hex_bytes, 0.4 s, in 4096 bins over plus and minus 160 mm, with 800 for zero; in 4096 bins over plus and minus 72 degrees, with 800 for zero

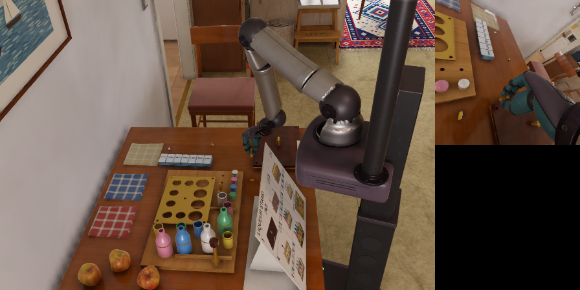R 64 1119 1409, 0 100 0, -68 0 74, 4, tips 16 35 124, 24 55 126, 6 54 125, -10 42 57, -22 41 51. Base. Camera 1200, -4 61 79, 100 7 0

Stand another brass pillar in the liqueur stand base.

7A679B84D7FF7FB7E6FFF800800800800800800800800800800800800800800800800800800
